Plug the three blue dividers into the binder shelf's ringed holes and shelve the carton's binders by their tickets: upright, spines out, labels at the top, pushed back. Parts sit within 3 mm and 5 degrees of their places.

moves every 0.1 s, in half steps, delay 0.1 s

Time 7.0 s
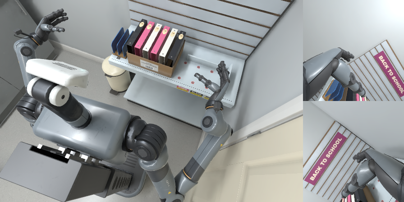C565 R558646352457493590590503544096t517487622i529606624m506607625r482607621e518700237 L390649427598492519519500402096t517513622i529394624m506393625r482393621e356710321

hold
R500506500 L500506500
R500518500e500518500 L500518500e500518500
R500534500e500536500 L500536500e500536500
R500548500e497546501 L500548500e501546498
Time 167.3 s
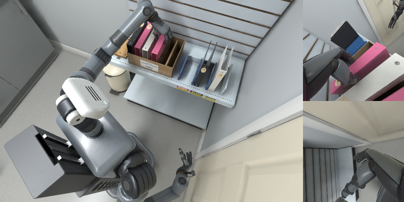C565 R551784291491516598559580492096t517487622i529606623m506607625r482607621e466721214 L513697443504600508410500543031t517475623i526428624m506428624r485429621e429690404

L503468499
L500438500m500511497
L498408499t504466487
L499390497503500499500
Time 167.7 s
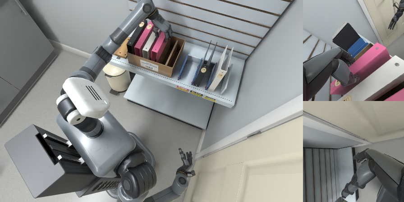C565 R551784291491517598559580492096t517487622i529606623m506607625r482607621e466721214 L513691443504600508410500543030t517476623i526429625m506430624r485430621e431687405

L503388490509500496500
L508406479520500492500e492458512
L513432471529500488500e477478511
L516454463533500488500e478500504
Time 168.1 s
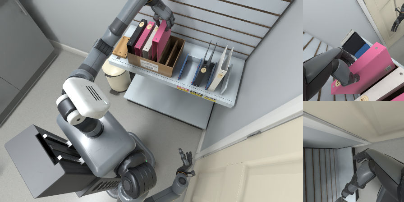C565 R551784291491516598559580492096t517487622i529606623m506607625r482607621e466721214 L514668441507599515410500543030t517476623i526429625m506430624r485430621e433676408

L517464462534500486500e484510501
L520470461534500486500
L519470462535500484500
L519474462534502486500
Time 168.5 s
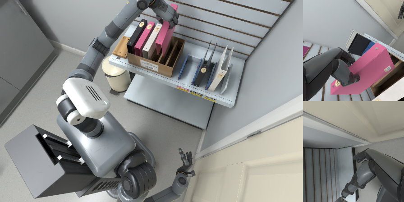C565 R551784291491517598559580492096t517487622i529606623m506607625r482607621e466721214 L518660434517590539410498543030t517476623i526429625m506430624r485430621e429677408

L522478462534502486500
L524486461534500486500e500520496
L527492460537500485500e504526493
L529496461537500485500e504522493
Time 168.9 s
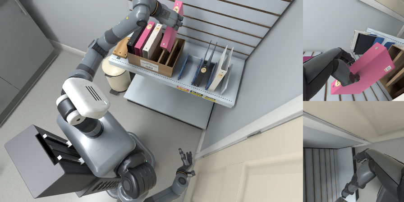C565 R551784291491516598559580492096t517487622i529606623m506607625r482607621e466721214 L523655426526575561410497543030t517476623i526429625m506430624r485430621e428680408

L530502459534500486500e499522493
L530510459534500486500
L534516459536500487500
L537522458536500487500
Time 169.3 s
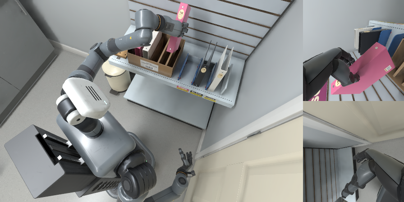C565 R551784291491517598559580492096t517487622i529606623m506607625r482607621e466721214 L530654418533554578409496541030t517476623i526429625m506430624r485430621e428685406

L538526456535500484500
L539532457537502485500
L539532457537500485500
L539538457537500485500
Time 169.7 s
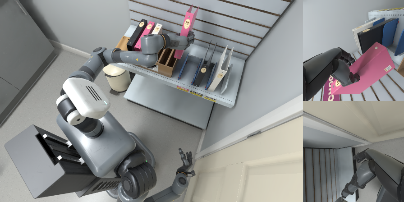C565 R551784291491516598559580492096t517487622i529606623m506607625r482607621e466721214 L538659409538528588409495540030t517476623i526429625m506430624r485430621e430691404

L539546454537500485500
L532562454534500486500
L525582454529500488500
L516596459523502489500
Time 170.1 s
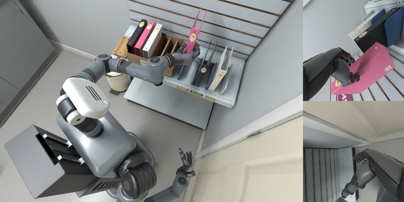C565 R551784291491517598559580492096t517487622i529606623m506607625r482607621e466721214 L546669400539501592408495539030t517476623i526429625m506430624r485430621e432700399

L506600465517502493500
L500598478511500496500e479538476
L501594489e480528481
L501584498503500499500e483522485
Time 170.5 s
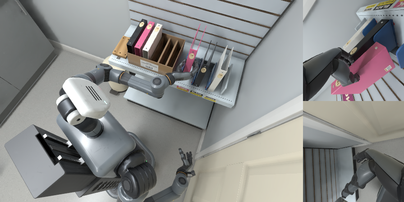C565 R551784291491517598559580492096t517487622i529606623m506607625r482607621e466721214 L548689393539488591408496539030t517476623i526429625m506430624r485430621e429710392

L500568500e487516487
L498546499e493510492
L500522500
L500508500
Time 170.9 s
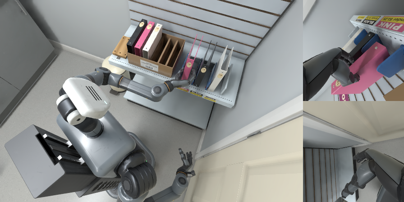C565 R551784291491517598559580492096t517487622i529606623m506607625r482607621e466721214 L549704392539487591408496539030t517476623i526429625m506430624r485430621e426714389

L500502500
hold
hold
hold
hold
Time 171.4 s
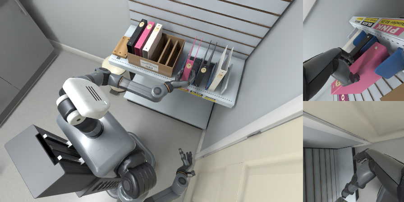C565 R551784291491516598559580492096t517487622i529606623m506607625r482607621e466721214 L549705392539487591408496539030t517476623i526429625m506430624r485430621e426714389

L495508511500502500500
L492516521500504500500
L493520523
L498516521498502499500
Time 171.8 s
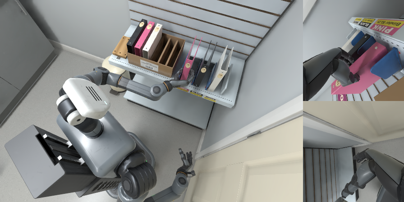C565 R551784291491516598559580492096t517487622i529606623m506607625r482607621e466721214 L548708395541487590409496540030t517476623i526429625m506430624r485430621e424714389

L503512513
L502510505
L500506500
hold
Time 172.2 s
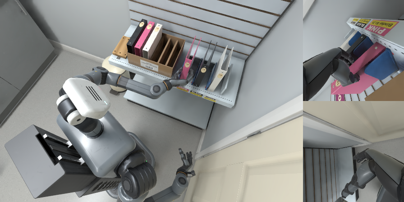C565 R551784291491516598559580492096t517487622i529606623m506607625r482607621e466721214 L548710397541488590409496541030t517476623i526429625m506430624r485430621e422714390

hold
Lt502482495i499511497m500505498r500502500
Lt501500500i500501500m500501500r500501500
Lt500501500i500499500m500499500r500499500
Lt500501500i500498500m500498500r500498500
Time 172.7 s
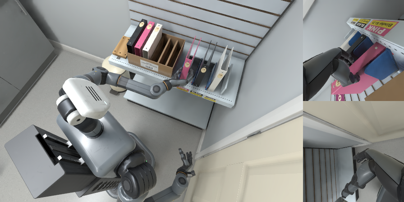C565 R551784291491516598559580492096t517487622i529606623m506607625r482607621e466721214 L548711397541488590409496541033t517478623i526429625m506429624r485430621e422714390

Lt500501500i500498500m500497500r500497500
Lt500501500i500497500m500497500r500497500
Lt500505500i500496500m500496500r500496500
Lt500504500m500498500
Lt500502500i500499500
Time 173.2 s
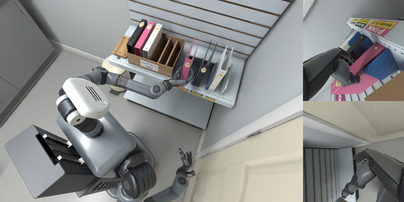C565 R551784291491516598559580492096t517487622i529606623m506607625r482607621e466721214 L548711397541488590409496541039t517480624i526425625m506425624r485426621e422714390

Li500501500
L496498491
L488494471
L478480455496500503500
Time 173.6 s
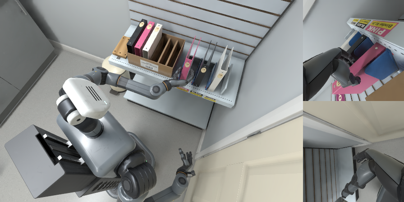C565 R551784291491517598559580492096t517487622i529606623m506607625r482607621e466721214 L547710396541488590409496541042t517482624i526424625m506424624r485424621e422714390

L467456450489498504500
L461430462479498505500e494496504
L460408482470496507500e504484515
L461402503465496512500
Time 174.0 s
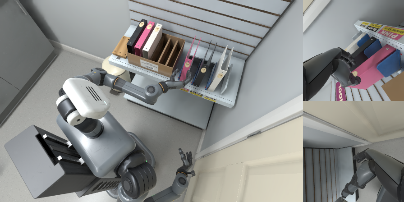C565 R551784291491516598559580492096t517487622i529606623m506607625r482607621e466721214 L540700387541499591409498541041t517482624i526425625m506424624r485424621e420715389

L462410514464496513500
L461422525464498513500
L461434534464498513500
L461442543464498513500
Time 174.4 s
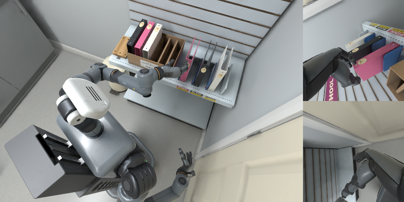C565 R551784291491516598559580492096t517487622i529606623m506607625r482607621e466721214 L531682391538527589408499539041t517482624i526425625m506424624r485424621e423709393

L461450550464498513500
L461456554464500513500
L461460556463500515500
L461466559463500515500
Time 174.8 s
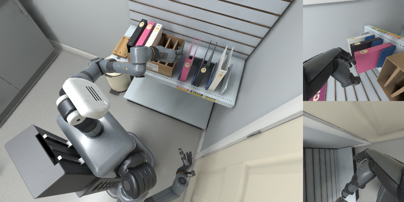C565 R551784291491516598559580492096t517487622i529606623m506607625r482607621e466721214 L523673401533552578408500539041t517482624i526425625m506424624r485424621e422703398

L465472561463500515500
L467478562465500516500
L468484564466500514500
L469490567466502514500e513480509
